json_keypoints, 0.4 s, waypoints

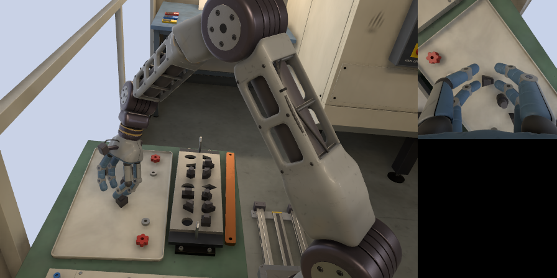R 755 -319 892, 22 31 -93, 82 -57 0, 26, tips 18 -21 146, 18 21 147, -18 21 147, -18 -21 147. Base. Camera 576 342 1518, -7 -83 -56, -100 1 10
{"arm": {"points": [729.4, -356.2, 1002.9, 736.2, -305.5, 891.9, 774.3, -331.8, 891.9], "thumb": [18.3, -21.4, 146.2], "index": [18.4, 20.9, 146.8], "middle": [-18.4, 21.4, 146.6], "ring": [-18.4, -21.3, 146.6]}, "base": [0.0, 0.0, 0.000]}

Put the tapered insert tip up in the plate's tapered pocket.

{"arm": {"points": [728.1, -355.9, 982.2, 735.4, -305.6, 871.2, 772.7, -331.4, 871.2], "thumb": [18.3, -21.5, 146.2], "index": [18.4, 20.4, 146.1], "middle": [-18.4, 20.9, 146.5], "ring": [-18.4, -21.0, 146.6]}}
